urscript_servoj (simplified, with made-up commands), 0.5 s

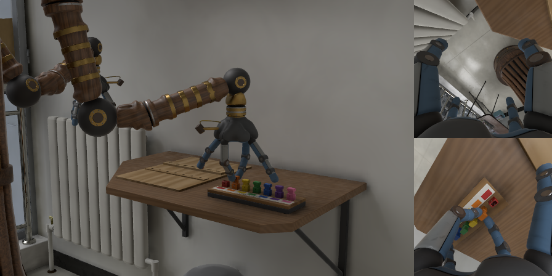R joints 84 9 -37 101 6 -109 -36, 396 -636 68, 0 0 -100, 99 -17 0, 12, tips 0 -16 179, 137 0 165, 0 15 179, -137 0 165. L joints -68 29 66 106 -29 -116 81, 592 85 175, 0 0 -100, 0 -100 0, 195, tips 0 110 179, 110 0 179, 0 -110 179, -110 0 179. Torso joints 519. Camera -939 -1260 432, 87 47 -17, 48 -88 0
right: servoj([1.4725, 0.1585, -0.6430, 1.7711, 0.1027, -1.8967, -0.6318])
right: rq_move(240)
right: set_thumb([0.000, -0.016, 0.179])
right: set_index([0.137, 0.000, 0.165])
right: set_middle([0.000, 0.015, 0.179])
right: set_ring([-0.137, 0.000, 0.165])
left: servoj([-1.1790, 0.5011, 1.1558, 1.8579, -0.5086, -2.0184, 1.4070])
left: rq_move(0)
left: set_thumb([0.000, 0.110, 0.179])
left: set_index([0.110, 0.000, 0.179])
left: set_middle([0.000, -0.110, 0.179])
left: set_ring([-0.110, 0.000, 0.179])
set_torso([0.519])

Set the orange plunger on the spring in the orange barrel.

right: servoj([1.4706, 0.1565, -0.6419, 1.7601, 0.1011, -1.8845, -0.6326])
right: rq_move(230)
right: set_thumb([0.000, -0.020, 0.179])
right: set_index([0.138, 0.000, 0.164])
right: set_middle([0.000, 0.018, 0.179])
